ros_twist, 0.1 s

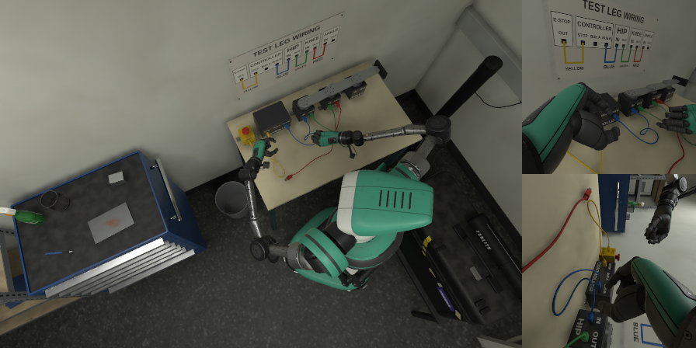R 468 -219 96, 80 -10 -59, 23 96 15, 12, tips 15 28 125, 15 67 126, 7 43 74, -10 40 66, -21 39 60. L 534 2 202, -16 -75 -64, -84 44 -31, 13, tips 15 -27 124, 15 -67 125, 6 -43 74, -10 -40 66, -22 -39 60. Base. Camera 61 390 1620, 28 -16 -95, -66 -75 -6

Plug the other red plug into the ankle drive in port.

right_twist: {linear: {x: 0.000, y: 0.100, z: -0.006}, angular: {x: 0.48, y: 0.41, z: -0.37}}
right_gripper: {position: 0.012}
right_thumb: {thumb_x: 0.000, thumb_y: 0.000, thumb_z: 0.000}
right_index: {index_x: 0.000, index_y: 0.000, index_z: 0.000}
right_middle: {middle_x: 0.000, middle_y: 0.000, middle_z: 0.000}
right_ring: {ring_x: 0.000, ring_y: 0.000, ring_z: 0.000}
right_little: {little_x: 0.000, little_y: 0.000, little_z: 0.000}
left_twist: {linear: {x: 0.000, y: 0.000, z: 0.000}, angular: {x: 0.00, y: 0.00, z: 0.00}}
left_gripper: {position: 0.013}
left_thumb: {thumb_x: 0.000, thumb_y: 0.000, thumb_z: 0.000}
left_index: {index_x: 0.000, index_y: 0.000, index_z: 0.000}
left_middle: {middle_x: 0.000, middle_y: 0.000, middle_z: 0.000}
left_ring: {ring_x: 0.000, ring_y: 0.000, ring_z: 0.000}
left_little: {little_x: 0.000, little_y: 0.000, little_z: 0.000}
cmd_vel: {linear: {x: 0.000, y: 0.000}, angular: {z: 0.00}}
